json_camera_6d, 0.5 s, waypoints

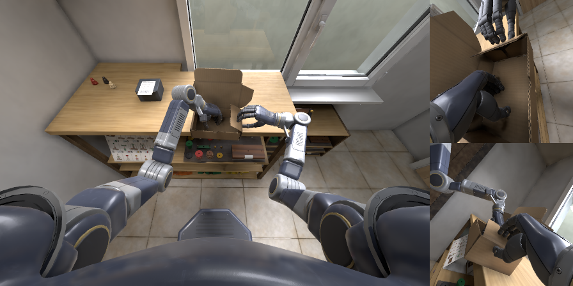R 124 -93 651, -78 19 59, -59 -52 -62, 31, tips 16 25 124, 21 71 125, 4 71 124, -12 68 122, -27 70 109. L -13 -93 718, -5 55 84, -88 37 -29, 41, tips 15 -19 124, 20 -75 125, 4 -75 125, -13 -76 122, -27 -77 109. Base. Head 0 58. Camera 1378, 0 -53 -85
{"right": {"position": [0.124, -0.093, 0.651], "rotation": [-0.190, 0.832, -0.521, -0.591, -0.520, -0.616], "gripper": 0.031, "thumb": [0.016, 0.025, 0.124], "index": [0.021, 0.071, 0.125], "middle": [0.004, 0.071, 0.124], "ring": [-0.012, 0.068, 0.122], "little": [-0.027, 0.070, 0.109]}, "left": {"position": [-0.013, -0.093, 0.718], "rotation": [0.467, 0.752, -0.466, -0.883, 0.369, -0.290], "gripper": 0.041, "thumb": [0.015, -0.019, 0.124], "index": [0.020, -0.075, 0.125], "middle": [0.004, -0.075, 0.125], "ring": [-0.013, -0.076, 0.122], "little": [-0.027, -0.077, 0.109]}, "base": [0.000, 0.000, 0.000], "head": [0.001, 1.012]}

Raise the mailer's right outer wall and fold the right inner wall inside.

{"right": {"position": [0.114, -0.092, 0.655], "rotation": [-0.154, 0.836, -0.526, -0.692, -0.472, -0.547], "gripper": 0.031, "thumb": [0.015, 0.024, 0.124], "index": [0.021, 0.070, 0.125], "middle": [0.004, 0.070, 0.125], "ring": [-0.012, 0.065, 0.122], "little": [-0.027, 0.067, 0.109]}, "left": {"position": [-0.015, -0.084, 0.729], "rotation": [0.469, 0.749, -0.469, -0.880, 0.352, -0.318], "gripper": 0.048, "thumb": [0.015, -0.019, 0.124], "index": [0.022, -0.088, 0.126], "middle": [0.004, -0.075, 0.125], "ring": [-0.013, -0.075, 0.122], "little": [-0.028, -0.078, 0.109]}, "base": [0.000, 0.000, 0.000], "head": [-0.002, 1.010]}
